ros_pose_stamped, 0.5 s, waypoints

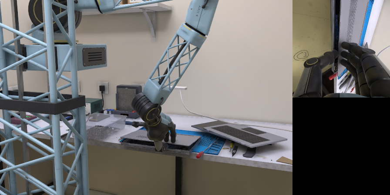R 398 -257 54, 75 1 -67, 67 1 75, 6, tips 0 -21 176, 30 7 177, 0 8 178, -30 7 177. Camera -780 -683 458, 90 39 -17, 40 -92 -1
pose: {position: {x: 0.3979, y: -0.2570, z: 0.0536}, orientation: {x: 0.640, y: 0.651, z: 0.291, w: 0.286}}
gripper: {position: 0.0059}
thumb: {thumb_x: 0.0000, thumb_y: -0.0213, thumb_z: 0.1755}
index: {index_x: 0.0303, index_y: 0.0074, index_z: 0.1766}
middle: {middle_x: 0.0000, middle_y: 0.0079, middle_z: 0.1777}
ring: {ring_x: -0.0303, ring_y: 0.0074, ring_z: 0.1770}

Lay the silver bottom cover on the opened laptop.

pose: {position: {x: 0.3953, y: -0.2570, z: 0.0536}, orientation: {x: 0.640, y: 0.651, z: 0.290, w: 0.286}}
gripper: {position: 0.0327}
thumb: {thumb_x: 0.0000, thumb_y: -0.0345, thumb_z: 0.1751}
index: {index_x: 0.0303, index_y: 0.0232, index_z: 0.1776}
middle: {middle_x: 0.0000, middle_y: 0.0233, middle_z: 0.1777}
ring: {ring_x: -0.0303, ring_y: 0.0238, ring_z: 0.1780}
